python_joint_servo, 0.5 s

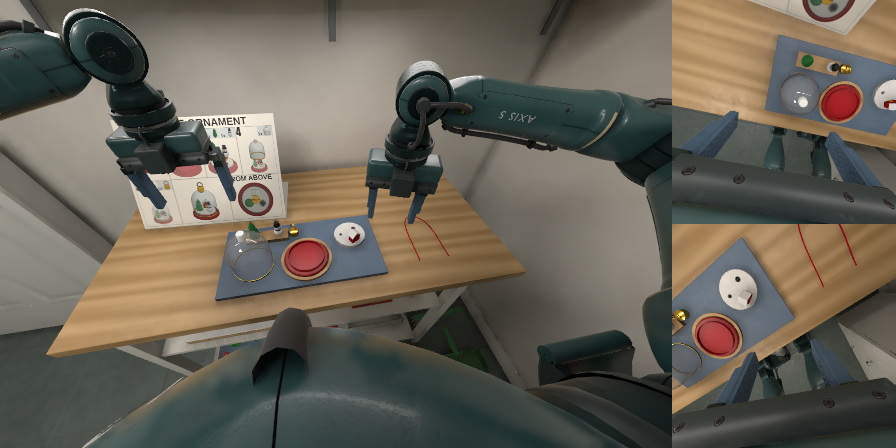R joints 97 48 -87 116 -82 95 -90, 396 -172 205, 0 0 -100, -36 -93 0, 66. L joints 104 43 -89 101 102 -98 60, 451 178 252, 0 0 -100, 0 -100 0, 110. Torso joints 341. Base. Camera 108 -14 509, 67 -12 -73, -17 -99 0
right.servo_j([1.687, 0.832, -1.514, 2.033, -1.435, 1.662, -1.567])
right.gripper.move(0.066)
left.servo_j([1.808, 0.745, -1.549, 1.770, 1.780, -1.714, 1.043])
left.gripper.move(0.110)
torso.move(0.341)
base.move(0.000, 0.000, 0.000)

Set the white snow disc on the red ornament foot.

right.servo_j([1.657, 0.780, -1.584, 1.956, -1.498, 1.586, -1.027])
right.gripper.move(0.044)
left.servo_j([1.807, 0.744, -1.549, 1.769, 1.780, -1.714, 1.042])
